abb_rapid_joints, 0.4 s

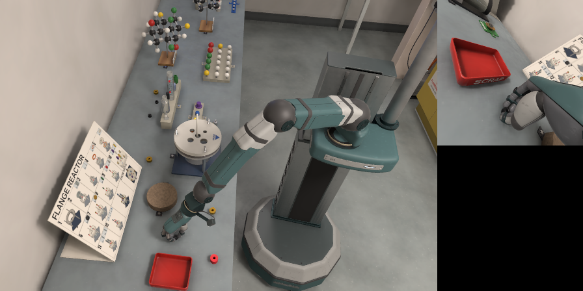R joints 53 66 79 -2 0, 476 -532 15, 0 -1 -100, 60 -80 1, 10, tips 15 33 124, 21 58 125, 4 59 125. Torso joints 700. Base. Camera 1023 -317 1173, -66 -10 -74, -21 98 5
MoveAbsJ [53.3,65.7,78.9,-1.9,-0.1], vmax, fine, tool0;
g_MoveTo 10.4;
Set_thumb [15.1,33.0,123.7];
Set_index [21.4,58.1,125.4];
Set_middle [3.9,58.7,124.5];
Set_torso [700.2];
Set_base [0.0,0.0,0.0];

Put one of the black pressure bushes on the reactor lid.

MoveAbsJ [53.7,58.1,88.8,-4.1,-0.3], vmax, fine, tool0;
g_MoveTo 0.0;
Set_thumb [15.6,37.5,122.6];
Set_index [21.0,53.4,124.0];
Set_middle [4.1,58.2,124.2];
Set_base [-0.1,0.0,0.0];
